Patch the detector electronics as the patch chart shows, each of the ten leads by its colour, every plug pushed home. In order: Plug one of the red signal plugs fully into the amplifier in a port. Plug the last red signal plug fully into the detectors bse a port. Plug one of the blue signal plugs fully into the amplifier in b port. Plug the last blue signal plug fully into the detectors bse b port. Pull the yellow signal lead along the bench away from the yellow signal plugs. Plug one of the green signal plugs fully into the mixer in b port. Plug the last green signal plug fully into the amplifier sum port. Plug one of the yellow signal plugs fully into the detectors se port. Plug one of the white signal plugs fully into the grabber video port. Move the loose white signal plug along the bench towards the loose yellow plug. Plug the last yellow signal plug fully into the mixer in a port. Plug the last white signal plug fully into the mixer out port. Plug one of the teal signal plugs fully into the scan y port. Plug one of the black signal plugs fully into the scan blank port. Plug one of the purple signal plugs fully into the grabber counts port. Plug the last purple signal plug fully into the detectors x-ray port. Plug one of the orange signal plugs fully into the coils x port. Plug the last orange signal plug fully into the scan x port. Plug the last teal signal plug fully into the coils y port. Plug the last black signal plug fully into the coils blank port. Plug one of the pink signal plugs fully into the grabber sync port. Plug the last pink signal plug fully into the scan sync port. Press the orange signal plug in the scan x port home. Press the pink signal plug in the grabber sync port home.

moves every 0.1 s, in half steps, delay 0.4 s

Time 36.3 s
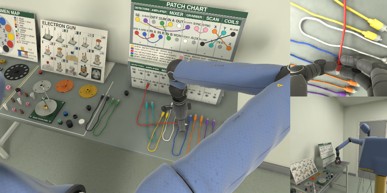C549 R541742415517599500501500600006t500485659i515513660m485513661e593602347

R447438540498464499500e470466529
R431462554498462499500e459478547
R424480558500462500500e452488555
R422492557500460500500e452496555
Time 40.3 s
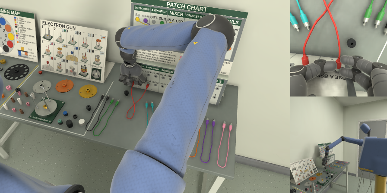C549 R479733475505598521402500522006t500485659i515512660m485514661e542597388

R493496489496508507500t500496500i500505500m500504499
R490496478494510506500i500505500m500504500
R488498474495508504500i500502500
R484500481
R484500492499502502500
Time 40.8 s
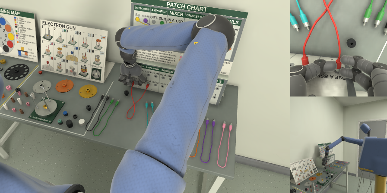C549 R479733475504598521403499524009t500484658i515514660m485515660e544597388

R490498505
R499498513
R500496514
R501494517t500501500
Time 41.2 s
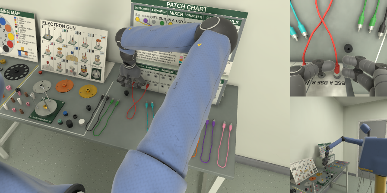C549 R477733471502598518404497528015t500481659i515518660m485518660e545598387

R503494518
R502496515
R502498513
Rt500501501
